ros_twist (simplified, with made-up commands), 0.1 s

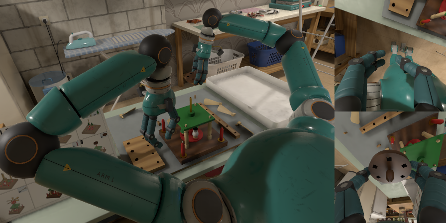R 555 -186 260, 15 21 -97, -87 49 -3, 82, tips 0 -51 146, 12 49 146, -12 48 147. L 293 169 282, 0 4 -100, 8 -100 -4, 21, tips 0 19 145, 12 -18 146, -12 -19 147. Base. Camera -108 403 671, 70 -45 -55, -58 -81 -8

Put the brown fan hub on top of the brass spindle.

right_twist: {linear: {x: -0.160, y: 0.191, z: 0.093}, angular: {x: 0.01, y: 0.01, z: 0.53}}
right_gripper: {position: 0.068}
right_thumb: {thumb_x: 0.000, thumb_y: 0.000, thumb_z: 0.000}
right_index: {index_x: 0.000, index_y: 0.000, index_z: 0.000}
right_middle: {middle_x: 0.000, middle_y: 0.000, middle_z: 0.000}
left_twist: {linear: {x: 0.000, y: 0.000, z: 0.000}, angular: {x: 0.00, y: 0.00, z: 0.00}}
left_gripper: {position: 0.021}
left_thumb: {thumb_x: 0.000, thumb_y: 0.000, thumb_z: 0.000}
left_index: {index_x: 0.000, index_y: 0.000, index_z: 0.000}
left_middle: {middle_x: 0.000, middle_y: 0.000, middle_z: 0.000}
cmd_vel: {linear: {x: 0.000, y: 0.000}, angular: {z: 0.00}}
